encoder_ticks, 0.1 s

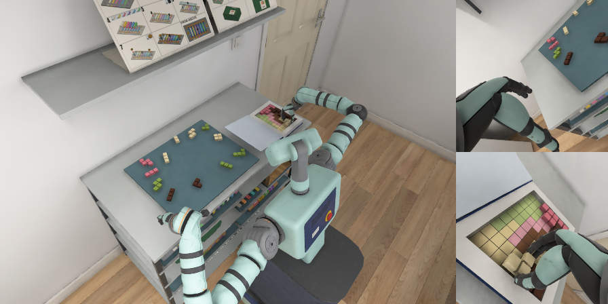R joints 78 116 -71 99 128 -68 23, 461 -514 46, -27 4 -96, 96 -2 -27, 40, tips 12 12 105, 18 64 105, 4 65 105. L joints -28 84 89 128 138 -118 74, 338 418 197, 0 0 -100, -100 -10 0, 81, tips 13 10 103, 18 -89 104, 3 -90 105. Torso joints 134. Base. Camera -109 661 1134, 44 -51 -74, -73 -68 3
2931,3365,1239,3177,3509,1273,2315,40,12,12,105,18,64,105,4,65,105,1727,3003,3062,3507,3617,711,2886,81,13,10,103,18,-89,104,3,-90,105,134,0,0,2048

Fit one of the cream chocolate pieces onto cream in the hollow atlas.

2926,3365,1234,3179,3504,1287,2308,25,12,18,104,18,61,104,4,63,105,1727,3003,3062,3507,3617,711,2886,81,13,10,103,18,-89,104,3,-90,105,134,0,0,2048
